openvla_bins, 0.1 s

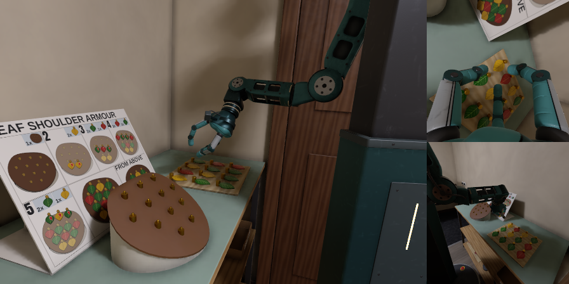R -49 22 860, -66 70 27, -21 -52 83, 42, tips 0 -30 153, 25 15 152, -26 15 153. Base. Camera 356, 5 -97 -22

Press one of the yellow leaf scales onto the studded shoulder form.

128 128 128 128 128 128 74 128 128 128 128 128 128 128 128 128 132 128 128
